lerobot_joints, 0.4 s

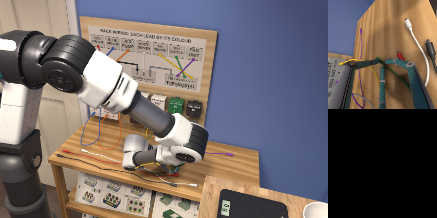R joints 19 54 -79 97 -10 -78 -49, 450 -444 767, 47 -58 -67, -42 52 -74, 19, tips 0 -17 200, 14 8 200, -13 8 200. Torso joints 514. Base. Camera -521 -507 1629, 86 12 -50, 17 -99 4
{"j1.pos": 18.7, "j2.pos": 53.5, "j3.pos": -79.3, "j4.pos": 97.2, "j5.pos": -10.5, "j6.pos": -78.4, "j7.pos": -49.2, "grip.pos": 11, "thumb_x.pos": 0.0, "thumb_y.pos": -17.3, "thumb_z.pos": 199.8, "index_x.pos": 13.6, "index_y.pos": 7.8, "index_z.pos": 199.7, "middle_x.pos": -13.3, "middle_y.pos": 7.8, "middle_z.pos": 199.7, "t1.pos": 514.3, "forward.pos": 0.0, "left.pos": 0.0, "turn_left.pos": 0.0}

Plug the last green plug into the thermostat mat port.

{"j1.pos": 18.6, "j2.pos": 53.0, "j3.pos": -79.4, "j4.pos": 96.0, "j5.pos": -10.7, "j6.pos": -77.6, "j7.pos": -48.8, "grip.pos": 1, "thumb_x.pos": 0.0, "thumb_y.pos": -6.9, "thumb_z.pos": 199.8, "index_x.pos": 5.5, "index_y.pos": 3.3, "index_z.pos": 199.4, "middle_x.pos": -5.2, "middle_y.pos": 2.8, "middle_z.pos": 199.4, "t1.pos": 514.3, "forward.pos": 0.1, "left.pos": 0.2, "turn_left.pos": 0.0}
